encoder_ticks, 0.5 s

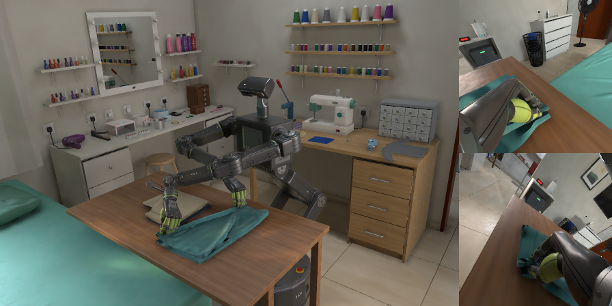R joints 79 16 -102 115 -127 32 -153, 302 148 811, 2 26 -97, 4 96 26, 2, tips 14 30 124, 21 46 124, 2 48 126, -13 48 122, -27 49 109. L joints 81 -9 -94 19 37 -79 131, 728 139 830, 48 5 -88, -10 -99 -11, 0, tips 12 -38 126, 20 -51 126, 4 -52 126, -13 -47 122, -28 -49 110. Torso joints 327. Base. Camera 1270 1388 1644, -56 -76 -34, -79 60 -5
2951,2235,889,3360,600,2409,304,2,14,30,124,21,46,124,2,48,126,-13,48,122,-27,49,109,2965,1945,981,2268,2472,1146,3541,0,12,-38,126,20,-51,126,4,-52,126,-13,-47,122,-28,-49,110,327,0,0,2048

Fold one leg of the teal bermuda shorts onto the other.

2950,2235,889,3362,598,2410,306,0,18,57,114,19,32,118,5,40,121,-13,47,122,-28,49,109,2962,1937,979,2258,2467,1152,3546,0,18,-73,110,19,-32,118,5,-43,121,-13,-48,122,-28,-49,110,327,0,0,2048
